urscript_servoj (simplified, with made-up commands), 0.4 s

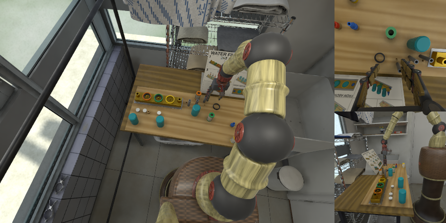R joints 9 34 36 80 1 30 -10, 620 -95 138, 0 1 -100, 0 100 1, 68. Torso joints 400. Base. Camera 42 193 1070, 44 2 -90, 5 -100 0
servoj([0.1647, 0.5919, 0.6270, 1.3942, 0.0170, 0.5292, -0.1791])
rq_move(124)
set_torso([0.400])
set_base([0.000, 0.000, 0.0000])

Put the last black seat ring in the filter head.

servoj([0.2422, 0.7033, 0.6386, 1.3204, 0.0027, 0.4786, -0.2439])
